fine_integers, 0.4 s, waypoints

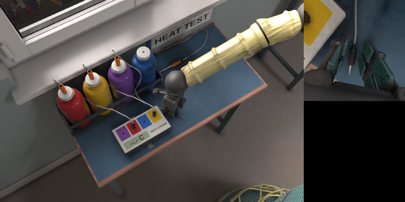R 725 -6 21, -1 7 -100, 21 -98 -7, 30. Base. Camera 449 388 1195, 28 -29 -92, -71 -70 0
72484,-626,2136,-30563,-3198,110,3018,0,0,0

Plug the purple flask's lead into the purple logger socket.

72476,-646,2145,-30559,-3191,95,19,0,0,5
